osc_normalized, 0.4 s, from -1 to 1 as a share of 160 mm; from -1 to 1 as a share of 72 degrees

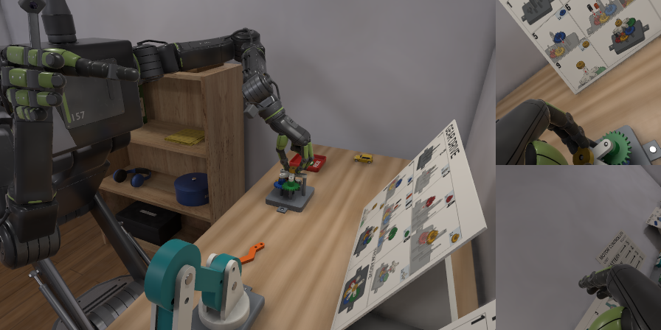R 538 -248 428, 95 32 -2, 32 -92 23, 96, tips 15 -12 123, 21 106 124, 4 106 125, -13 107 122, -28 104 102. L 507 280 96, 0 0 -100, -97 -24 0, 16, tips 17 -32 123, 23 -62 125, 8 -64 125, -10 -42 57, -22 -41 51. Base. Camera 878 -458 491, -52 74 -43, 82 57 -1

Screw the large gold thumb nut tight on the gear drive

[-0.001, 0.001, 0.001, 0.000, 0.000, 0.000, -1.00, 0.000, 0.000, 0.000, 0.000, 0.000, 0.000, 0.000, 0.000, 0.000, 0.000, 0.000, 0.000, 0.000, 0.000, 0.000, -0.008, 0.006, -0.008, -0.003, 0.004, -0.457, 0.98, -0.002, 0.006, 0.006, 0.002, -0.006, 0.006, -0.003, -0.006, 0.007, 0.001, -0.006, -0.006, 0.000, 0.000, 0.000, 0.000, 0.000, 0.000]
